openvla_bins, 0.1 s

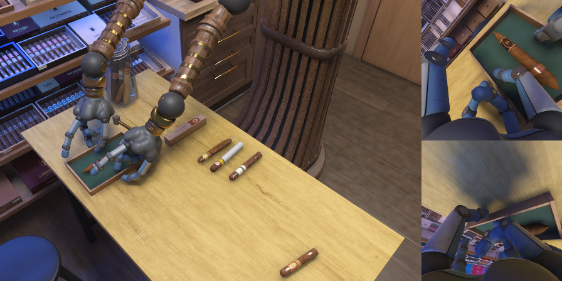R -408 18 1292, -11 93 36, 77 31 -56, 23, tips 0 -23 179, -26 0 113, 0 20 181, -109 0 179. L -292 100 1209, -61 73 31, -60 -68 42, 25, tips 0 19 179, 110 0 179, 0 -25 179, 26 0 113. Camera 1703, 0 -70 -71

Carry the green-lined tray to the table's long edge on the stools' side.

128 128 128 128 128 128 22 128 128 128 128 128 128 128 126 128 128 128 128 128 128 128 128 128 128 32 128 128 128 128 128 128 128 128 128 128 128 128
